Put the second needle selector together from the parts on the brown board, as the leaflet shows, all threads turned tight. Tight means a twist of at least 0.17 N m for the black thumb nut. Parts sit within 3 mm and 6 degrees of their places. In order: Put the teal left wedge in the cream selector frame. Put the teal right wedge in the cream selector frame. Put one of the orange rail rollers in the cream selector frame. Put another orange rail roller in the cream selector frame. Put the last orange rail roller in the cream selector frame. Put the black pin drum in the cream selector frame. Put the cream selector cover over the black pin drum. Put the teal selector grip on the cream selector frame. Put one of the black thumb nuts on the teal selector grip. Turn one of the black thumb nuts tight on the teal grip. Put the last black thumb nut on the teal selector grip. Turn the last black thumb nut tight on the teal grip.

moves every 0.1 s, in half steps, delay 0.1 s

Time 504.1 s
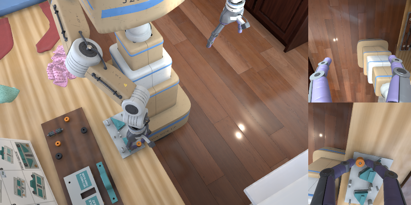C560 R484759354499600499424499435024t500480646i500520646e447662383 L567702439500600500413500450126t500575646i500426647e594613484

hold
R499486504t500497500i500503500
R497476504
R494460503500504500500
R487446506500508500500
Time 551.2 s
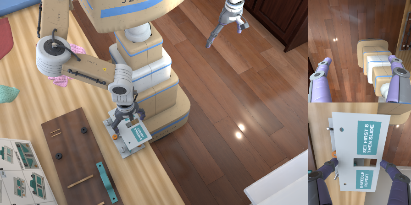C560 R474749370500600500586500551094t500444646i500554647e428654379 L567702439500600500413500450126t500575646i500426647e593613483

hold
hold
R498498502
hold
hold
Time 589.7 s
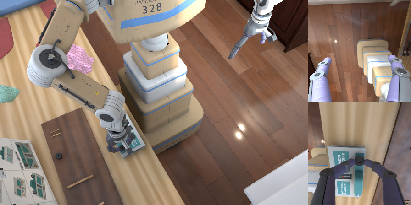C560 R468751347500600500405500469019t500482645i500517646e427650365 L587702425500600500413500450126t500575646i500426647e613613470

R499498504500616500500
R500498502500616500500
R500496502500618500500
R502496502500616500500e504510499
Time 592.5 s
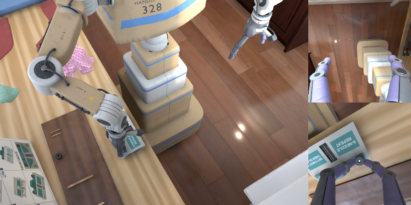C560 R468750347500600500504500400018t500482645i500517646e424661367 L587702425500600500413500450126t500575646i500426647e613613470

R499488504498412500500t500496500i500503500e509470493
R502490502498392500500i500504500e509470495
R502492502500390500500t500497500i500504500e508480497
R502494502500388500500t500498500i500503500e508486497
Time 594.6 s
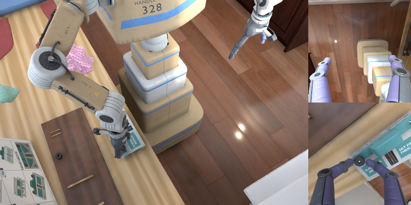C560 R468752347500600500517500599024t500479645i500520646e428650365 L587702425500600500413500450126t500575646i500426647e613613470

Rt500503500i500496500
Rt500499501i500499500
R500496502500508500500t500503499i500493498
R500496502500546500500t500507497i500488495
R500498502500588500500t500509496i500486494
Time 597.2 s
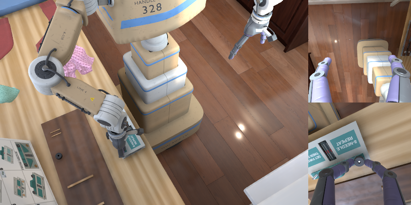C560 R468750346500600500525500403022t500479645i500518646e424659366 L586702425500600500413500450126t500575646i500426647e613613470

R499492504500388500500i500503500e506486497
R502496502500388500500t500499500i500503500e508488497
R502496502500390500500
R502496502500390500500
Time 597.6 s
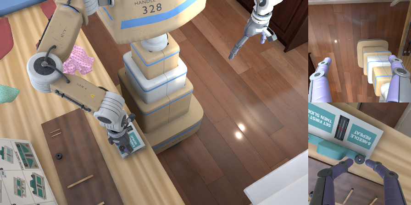C560 R468749346500600500589500454028t500477646i500522646e425656366 L587702425500600500413500450126t500575646i500426647e613613470

R499498504500388500500t500499500
R499498504500390500500
R499496504498388500500e508484497
R500496502498390500500
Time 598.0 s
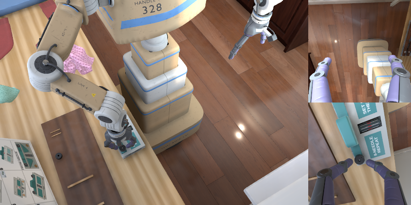C560 R468749347500600500597500525030t500476646i500523646e425655366 L587702425500600500413500450126t500575646i500426647e613613470

R500498502500390500500
R500508502500388500500
R499514504500398500500e517494496
R500510502500434500500
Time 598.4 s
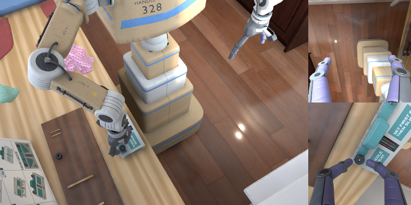C560 R468751347500600500537500593030t500476646i500523646e427651365 L587702425500600500413500450126t500575646i500426647e613613470

hold
hold
hold
Rt500504500i500496500
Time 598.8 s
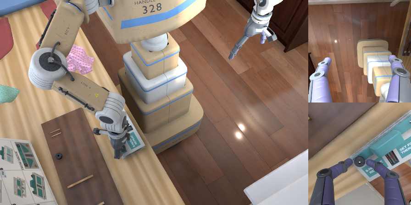C560 R468752347500600500519500598030t500476646i500523646e427651365 L586702425500600500413500450126t500575646i500426647e613613470

R501496504
Ri500496500
Rt500504500i500496500
Rt500499500i500496500
Rt500501500i500498500
Rt500505498i500493497
R500498502t500509497i500489496
Rt500510497i500487495
Rt500510497i500487495
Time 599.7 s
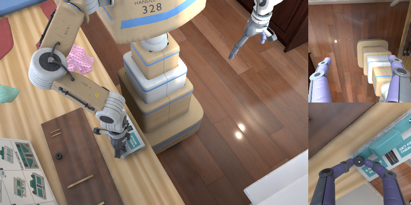C560 R468752347500600500519500598020t500481646i500517646e428651365 L587702425500600500413500450126t500575646i500426647e613613470

Ri500486495
hold
R499496504500524500500
R500496502500568500500
R500496502500600500500
R500498502500612500500
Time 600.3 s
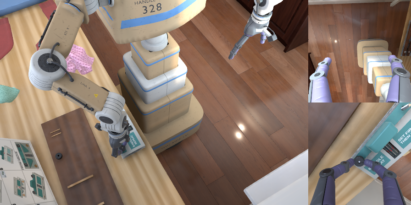C560 R468752347500600500560500580020t500481646i500517646e426653365 L587702425500600500413500450126t500575646i500426647e613613470

R500496502500610500500
R500496502500610500500e504510499
R500498502500612500500
R502496502500612500500
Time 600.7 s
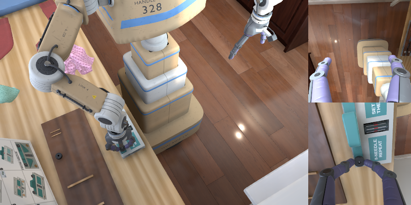C560 R468752347500600500598500520020t500481646i500517646e425655366 L587702425500600500413500450126t500575646i500426647e613613470

R500496502500612500500
R500496502500610500500
R499496504500612500500e502512500
R500496502500612500500
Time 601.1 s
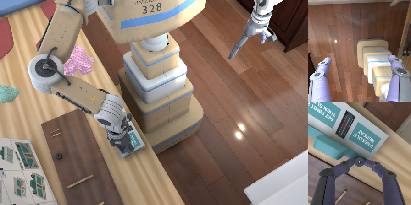C560 R468752347500600500580500440020t500481646i500517646e424659366 L586702425500600500413500450126t500575646i500426647e613613470

R502496502500610500500
R502496502500612500500e504508501
R499496504500586500500
R500496502500542500500
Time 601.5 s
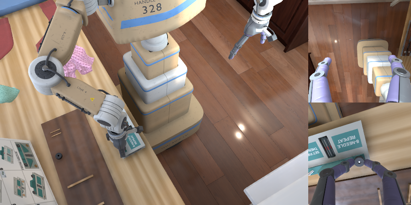C560 R468752347500600500506500400020t500481646i500517646e424661367 L586702425500600500413500450126t500575646i500426647e613613470

hold
hold
Rt500507498i500490497
R499492504500492500500t500502499i500497499
R501484504500454500500t500499500i500501500
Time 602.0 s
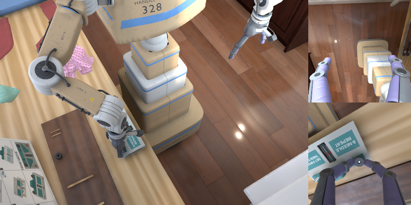C560 R468752347500600500502500400020t500481646i500517646e424661367 L587702425500600500413500450126t500575646i500426647e613613470

R502480502500412500500t500497500i500503500e505474497
R502484502498394500500e511468493
R500492502498390500500i500504500e513478494
R499496504500388500500t500499500
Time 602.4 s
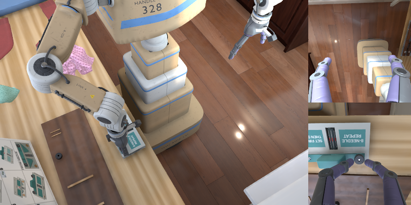C560 R468749346500600500554500416025t500478646i500520646e424657366 L587702425500600500413500450126t500575646i500426647e613613470

R499498504500388500500t500499500i500502500
R502496502500388500500
R500496502500386500500
R499496504500386500500
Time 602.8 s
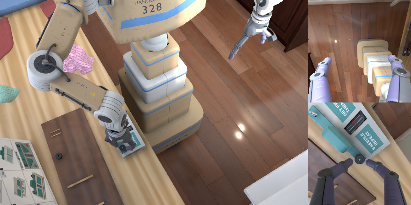C560 R468749347500600500600500494029t500477646i500522646e425654366 L586702425500600500413500450126t500575646i500426647e613613470

R499496504498386500500
R500498502498390500500
R500500502500390500500e515486496
R500506502500388500500
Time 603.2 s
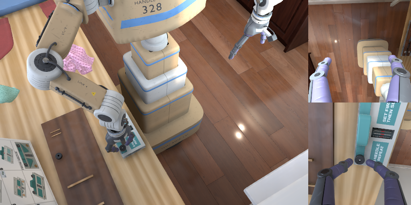C560 R468749347501600500577500564029t500477646i500522646e425652366 L587702425500600500413500450126t500575646i500426647e613613470

R502514502498394500500
R501510504498436500500
R499502504500478500500
hold
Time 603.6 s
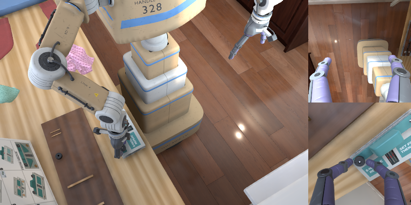C560 R468752347500600500518500598029t500477646i500522646e427651365 L587702425500600500413500450126t500575646i500426647e613613470

hold
Rt500505500i500496500
hold
Rt500505500i500496500
Rt500499500i500496500
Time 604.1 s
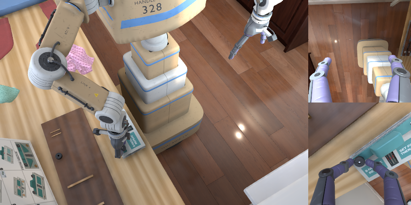C560 R468752347500600500517500599022t500480646i500519647e427651365 L587702425500600500413500450126t500575646i500426647e613613470

R500498502t500502499i500498499
Rt500506498i500493498
Rt500510496i500488495
Rt500510497i500486495
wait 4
R500496502500506500500
R500496502500546500500
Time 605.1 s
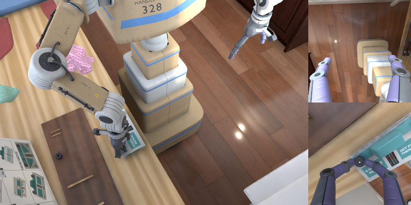C560 R468752347500600500517500599020t500482646i500518646e427651365 L587702425500600500413500450126t500575646i500426647e613613470

R500496502500590500500
R500496502500610502500e502512500
R502496502500612502500
R502496502500612500500
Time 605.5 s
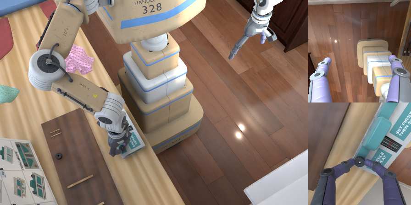C560 R468752347500600500574500567020t500482646i500518646e426654365 L586702425500600500413500450126t500575646i500426647e613613470

R500496502500610500500
R500496502500612500500e502510500
R500496502500612500500
R500496502500612500500
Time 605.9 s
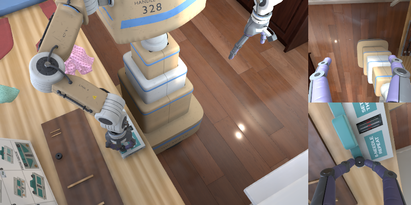C560 R468752347500600500600500500020t500482646i500518646e426656366 L586702425500600500413500450126t500575646i500426647e613613470

R500496502500614500500
R500496502500610500500
R500496502500612500500e502508500
R502496502500614500500
